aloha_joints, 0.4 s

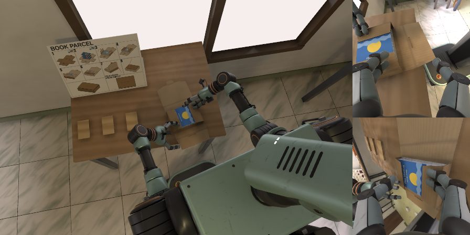R joints 10 0 74 46 -84 87, 473 -74 73, 3 71 -71, -2 -71 -71, 63, tips 0 -41 146, 12 39 146, -12 39 147. L joints -2 -2 82 44 -92 -27, 357 52 50, -16 -73 -67, -93 34 -15, 93, tips 0 55 146, 12 -54 146, -12 -56 146. Torso joints 801. Base. Camera 116 178 1151, 29 -14 -95, -40 -92 2
[-0.035, -0.043, 1.437, 0.770, -1.610, -0.467, 0.73, 0.000, 0.055, 0.146, 0.012, -0.054, 0.146, -0.012, -0.056, 0.146, 0.177, 0.007, 1.290, 0.800, -1.468, 1.521, 0.50, 0.000, -0.041, 0.146, 0.012, 0.039, 0.146, -0.012, 0.039, 0.147, 0.801, 0.000, 0.000, 0.000]

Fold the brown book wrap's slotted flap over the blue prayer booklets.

[-0.108, -0.032, 1.482, 0.780, -1.499, -0.741, 0.72, 0.000, 0.055, 0.145, 0.012, -0.054, 0.146, -0.012, -0.051, 0.147, 0.178, 0.014, 1.256, 0.810, -1.449, 1.496, 0.69, 0.000, -0.041, 0.146, 0.012, 0.062, 0.145, -0.012, 0.063, 0.146, 0.800, 0.000, 0.000, 0.000]
